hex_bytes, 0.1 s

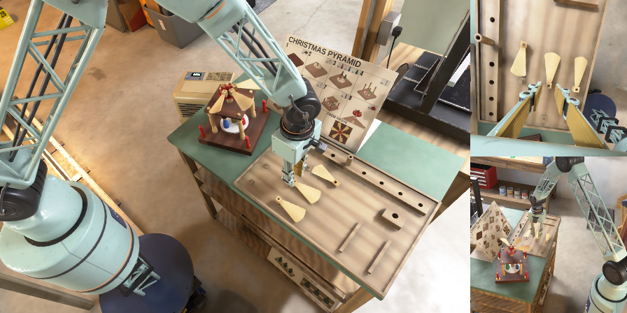R 85 831 499, 0 100 0, -68 0 -73, 36. Base. Camera 903, -11 81 58, 99 13 0

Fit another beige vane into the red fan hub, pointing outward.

808807834800800800CB8800800800
